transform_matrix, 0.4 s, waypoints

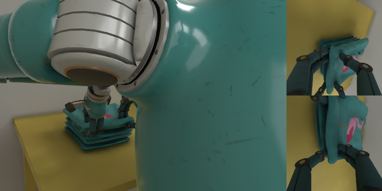R 445 -44 848, 63 14 -77, 77 0 63, 23, tips 0 -22 145, 12 16 146, -12 19 146. L 451 85 849, 58 -10 -81, 81 -1 59, 23, tips 0 21 145, 12 -21 146, -12 -19 146. Base. Camera -211 366 1138, 78 -57 -25, -57 -82 7
right matrix: -0.085 0.774 0.627 0.445 0.990 -0.004 0.139 -0.044 0.110 0.633 -0.766 0.848; gripper: 0.023; thumb: 0.000 -0.022 0.145; index: 0.012 0.016 0.146; middle: -0.012 0.019 0.146
left matrix: 0.064 0.809 0.584 0.451 0.995 -0.009 -0.097 0.085 -0.073 0.588 -0.806 0.849; gripper: 0.023; thumb: 0.000 0.021 0.145; index: 0.012 -0.021 0.146; middle: -0.012 -0.019 0.146
base: 0.000 0.000 0.000

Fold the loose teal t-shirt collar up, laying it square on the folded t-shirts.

right matrix: -0.084 0.779 0.621 0.442 0.990 -0.005 0.140 -0.044 0.112 0.626 -0.771 0.850; gripper: 0.046; thumb: 0.000 -0.032 0.145; index: 0.012 0.032 0.146; middle: -0.012 0.031 0.147
left matrix: 0.064 0.816 0.574 0.450 0.995 -0.011 -0.095 0.085 -0.071 0.578 -0.813 0.850; gripper: 0.047; thumb: 0.000 0.032 0.145; index: 0.012 -0.032 0.147; middle: -0.012 -0.032 0.146
